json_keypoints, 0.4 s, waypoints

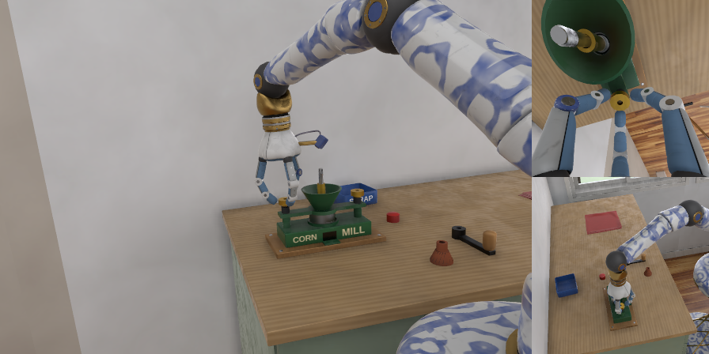R 620 176 115, 0 -4 -100, -65 76 -3, 34, tips 0 -25 146, 21 13 146, -22 12 147. Base. Camera -213 364 369, 96 -17 -23, -19 -98 -8
{"arm": {"points": [620.3, 181.0, 235.2, 637.3, 155.5, 116.1, 602.5, 196.5, 114.5], "thumb": [0.0, -25.0, 146.4], "index": [21.3, 12.6, 146.3], "middle": [-21.7, 12.2, 146.6]}, "base": [0.0, 0.0, 0.000]}

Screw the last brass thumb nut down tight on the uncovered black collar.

{"arm": {"points": [620.5, 181.3, 231.2, 647.3, 175.7, 111.3, 592.9, 176.1, 111.4], "thumb": [0.0, -25.5, 146.0], "index": [21.8, 12.7, 146.4], "middle": [-22.1, 12.3, 146.7]}}
